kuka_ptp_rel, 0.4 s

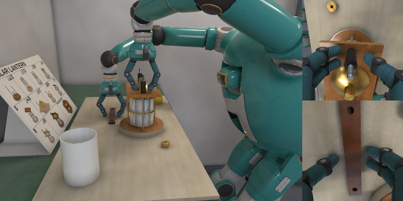R joints 111 45 -95 70 -78 72 46, 605 -135 29, 0 -1 -100, -100 -2 0, 43, tips 0 -30 146, 12 29 147, -12 29 146. L joints 133 52 -94 97 -66 81 70, 487 64 202, 0 0 -100, 100 1 0, 35, tips 0 26 146, 12 -25 147, -12 -26 147. Torso joints 409. Base. Camera 549 830 403, -11 -94 -31, -99 11 1

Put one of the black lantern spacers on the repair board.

R: GRIP(42.4)
R: SET_thumb({thumb_x 0.0, thumb_y 0.9, thumb_z 0.6})
L: GRIP(19.3)
L: SET_thumb({thumb_x 0.0, thumb_y -5.2, thumb_z 0.0})
L: SET_index({index_x 0.0, index_y 4.9, index_z 0.0})
L: SET_middle({middle_x 0.0, middle_y 5.6, middle_z -0.2})
